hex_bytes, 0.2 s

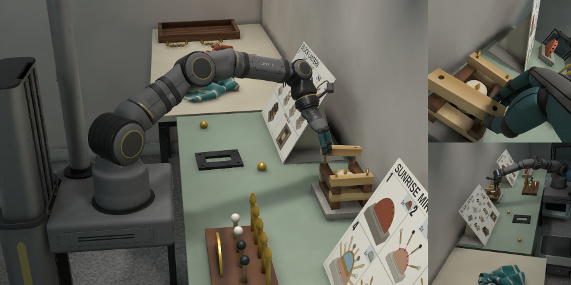R 279 696 1457, 26 96 1, 7 -1 -100, 16, tips 12 24 104, 17 53 106, 3 53 106. Base. Camera 836, -1 42 91, 100 3 0

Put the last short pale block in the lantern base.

7FB8028107F88277FEFA0800800800800800800800800800800800800
